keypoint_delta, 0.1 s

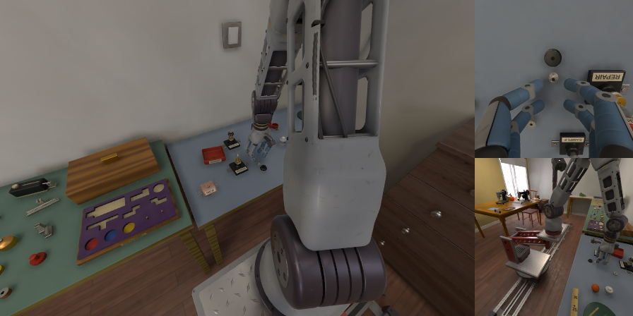R 90 506 528, 0 100 0, -86 0 -51, 30, tips 18 -23 147, 18 23 147, -18 23 146, -18 -23 147. Base. Head -31 45. Camera 549, 0 71 71, 100 0 0

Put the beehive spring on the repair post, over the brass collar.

R500502500504501502496501498i500500500m500500500r500501499 B500500500 E500499
